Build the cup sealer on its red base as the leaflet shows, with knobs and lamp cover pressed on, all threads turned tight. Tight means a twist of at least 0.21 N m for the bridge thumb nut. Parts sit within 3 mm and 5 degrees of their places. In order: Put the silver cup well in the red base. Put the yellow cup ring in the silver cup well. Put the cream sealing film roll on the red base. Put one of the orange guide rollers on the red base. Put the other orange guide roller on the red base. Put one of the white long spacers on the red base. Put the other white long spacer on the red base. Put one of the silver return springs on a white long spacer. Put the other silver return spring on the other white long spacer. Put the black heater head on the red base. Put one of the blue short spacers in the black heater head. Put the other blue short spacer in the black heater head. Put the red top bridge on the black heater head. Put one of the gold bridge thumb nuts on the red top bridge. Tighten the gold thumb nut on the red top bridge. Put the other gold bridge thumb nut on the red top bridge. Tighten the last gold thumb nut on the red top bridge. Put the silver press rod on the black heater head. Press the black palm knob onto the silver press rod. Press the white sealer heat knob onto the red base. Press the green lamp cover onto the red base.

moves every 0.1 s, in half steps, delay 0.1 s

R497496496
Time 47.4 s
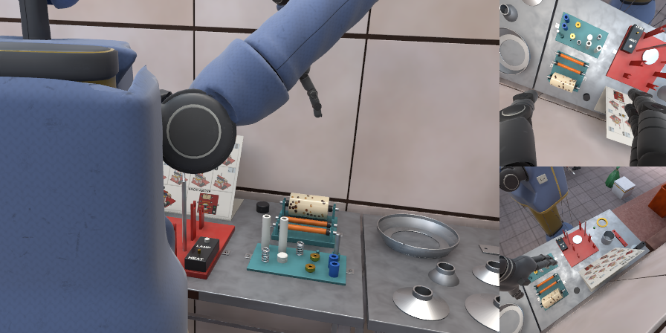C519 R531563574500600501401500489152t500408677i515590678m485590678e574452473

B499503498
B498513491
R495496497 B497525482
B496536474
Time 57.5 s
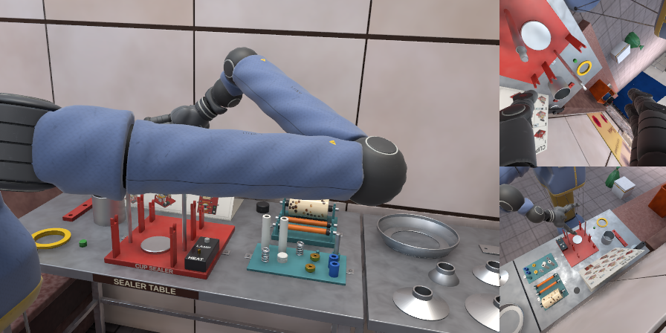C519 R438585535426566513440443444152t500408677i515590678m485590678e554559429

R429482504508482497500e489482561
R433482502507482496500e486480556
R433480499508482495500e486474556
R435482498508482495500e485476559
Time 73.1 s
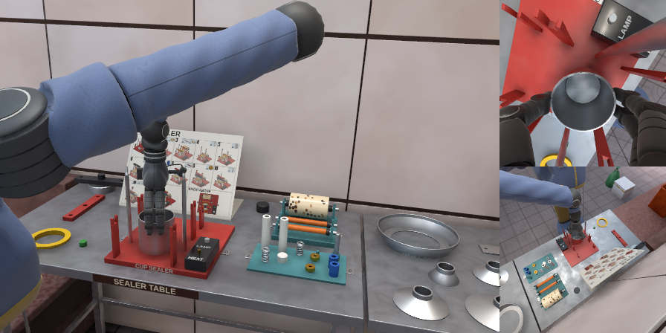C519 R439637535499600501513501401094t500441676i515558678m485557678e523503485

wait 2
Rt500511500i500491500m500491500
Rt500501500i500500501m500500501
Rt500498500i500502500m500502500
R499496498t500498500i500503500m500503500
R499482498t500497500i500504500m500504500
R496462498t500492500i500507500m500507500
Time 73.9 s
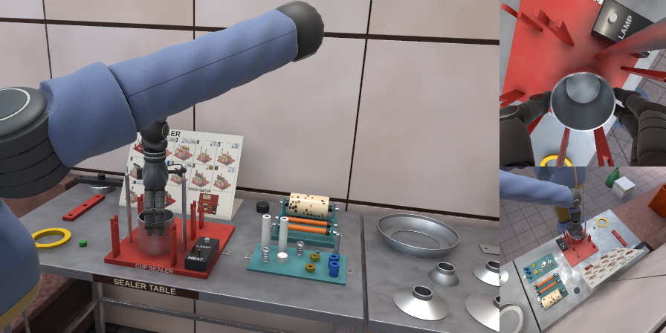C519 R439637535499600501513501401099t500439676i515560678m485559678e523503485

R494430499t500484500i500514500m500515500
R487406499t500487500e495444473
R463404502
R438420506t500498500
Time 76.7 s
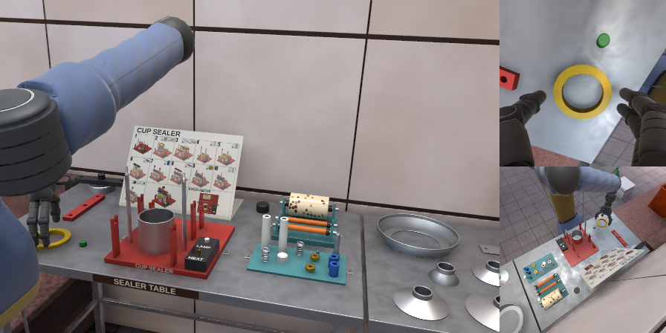C519 R355653544499600500512500401129t500423677i515574678m485575678e450514537

R499520498
R499512498
R499506498
hold
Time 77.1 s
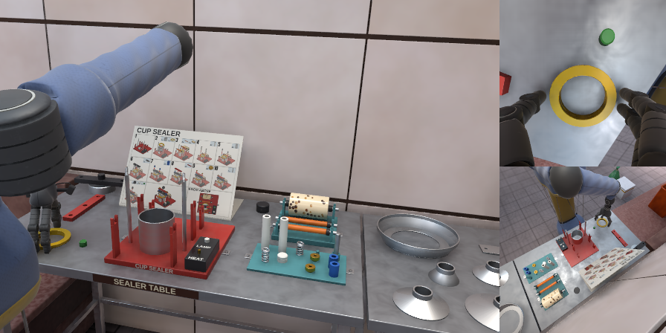C519 R355658544499600500512500401129t500423677i515574678m485575678e449517538

hold
R497498499
Rt500506500i500496500m500496500
Rt500507500
Ri500496500m500496500
Ri500495500m500496500
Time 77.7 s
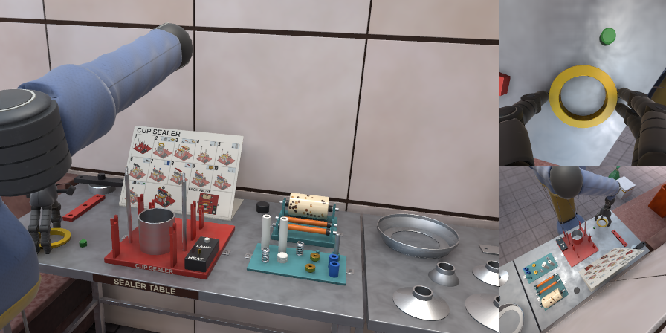C519 R355658544499600500512500401119t500430677i515571678m485571678e449518538

Rm500495500
Rt500501500i500495500
Rt500502500i500495500m500495500
Rt500503500i500495500m500495500
Rt500498500i500501500m500495500
Rt500502500i500498500m500499500
Rt500509501i500493501m500495501
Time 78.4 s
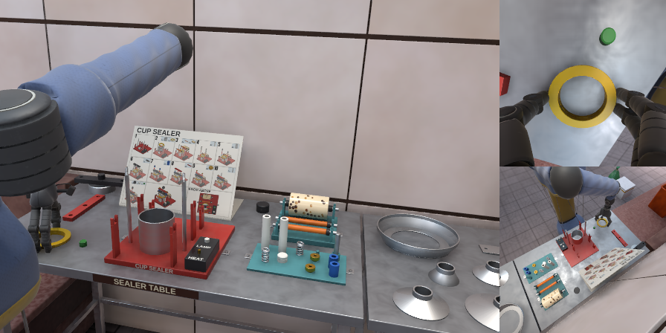C519 R355658544499600500512500401114t500429677i515566678m485565678e449518538

Rt500516501i500488501m500491501
R499496498t500517501i500487501m500488501
R499482498t500517500i500486500m500487500
R499462498
R503432498
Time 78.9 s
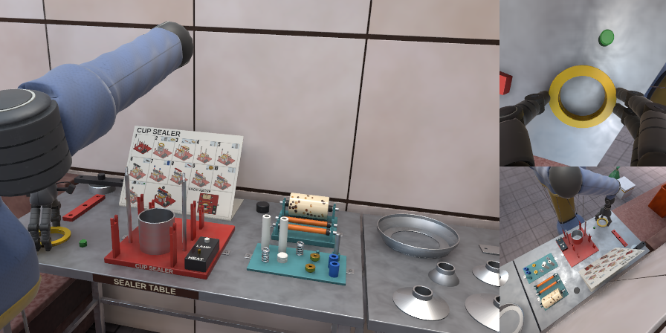C519 R356656544499600500512500401110t500432677i515565678m485564678e449517538

R509406499t500517501e523434476
R517396497e530426469
R526396496e539430464
R535400495e548434460
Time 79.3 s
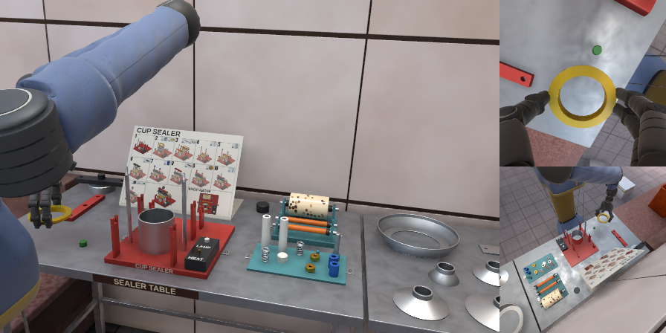C519 R359636544499600501512501401110t500432677i515564678m485564678e454503533

R542404495e553438457
R550408492e559442451
R555412494e563446446
R561416492e565452442
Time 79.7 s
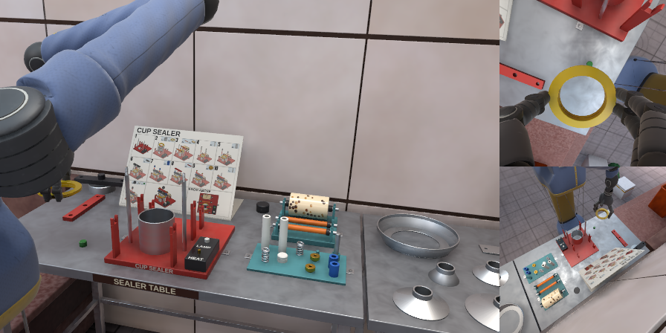C519 R369615543499600501512501401110t500432677i515564678m485564678e466489523

R566420492e566456440
R570424491e568460436
R575428491e567464434
R576430490e568470431
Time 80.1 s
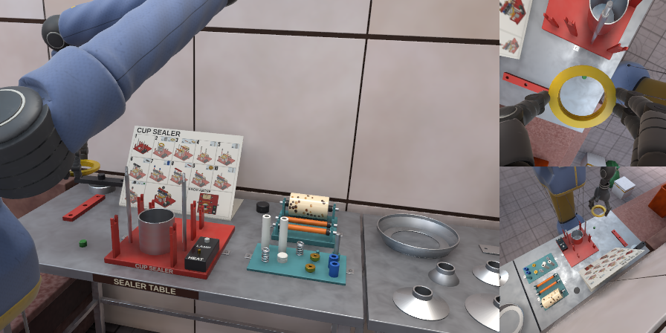C519 R385598541499600501513501401110t500432677i515564678m485564678e481478509

R576430490e565472431
R576430490e561474428
R576430490e557476426
R577434492e555480425
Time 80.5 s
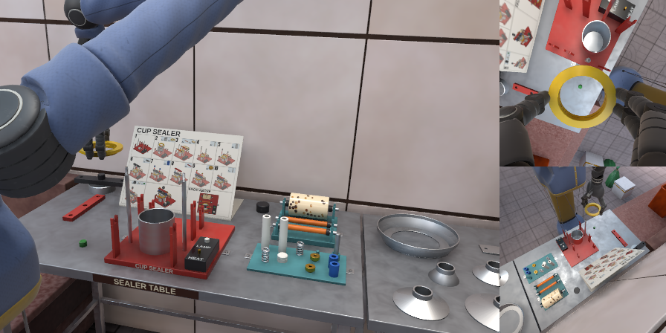C519 R403583539499600501513501401110t500432677i515564678m485564678e496471492

R579436490e553486427
R585446489e554494428
R590462489e552498429
R588500490e547506440
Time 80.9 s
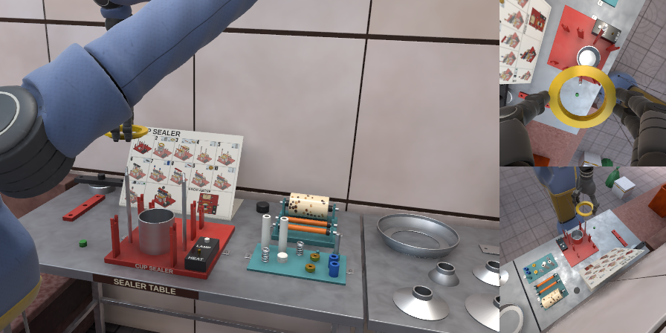C519 R422570537499600501513501401110t500432677i515564678m485564678e509468475

R576540490e545524460
R552574493e539544490
R528594496e529552512
R512602497e521556527
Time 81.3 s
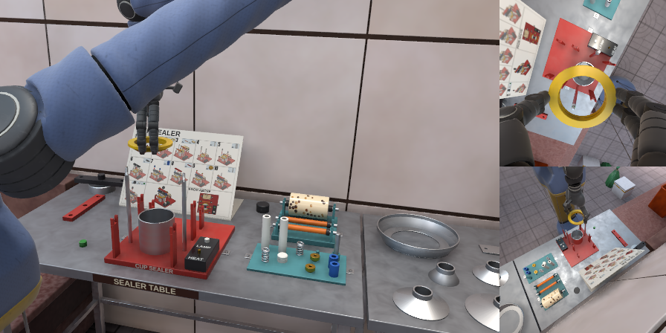C519 R437581536499600500513500401110t500432677i515564678m485564678e519472467

R502600496e516556530
R498602497e513556532
R498600497e511558533
R498600497e511560533
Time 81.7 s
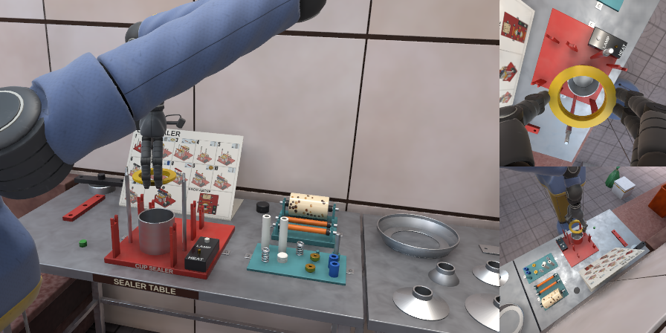C519 R438605536500600500512500401110t500432677i515564678m485564678e521484474

R498596497e510560531
R498572497e509548522
R496542498e507532512
R496516498e507518503
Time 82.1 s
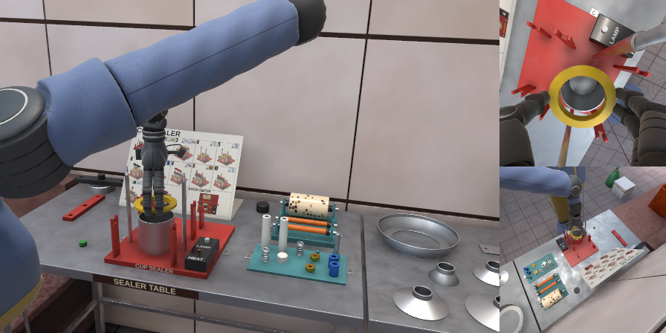C519 R438624535499600500512500401110t500432677i515564678m485564678e522495481

R499502498e505506497
hold
hold
R500500496
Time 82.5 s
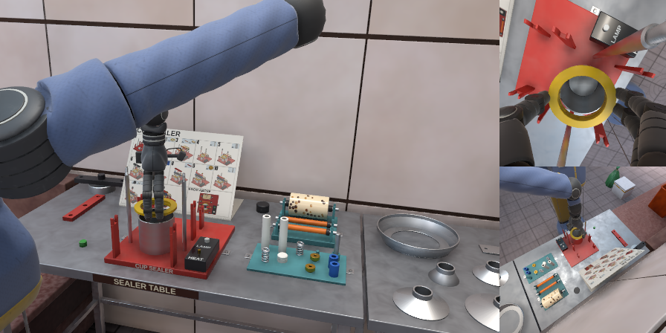C519 R438625535499600500512500401110t500432677i515564678m485564678e522496482

R500502493
R499508494
R498514497
R497514499
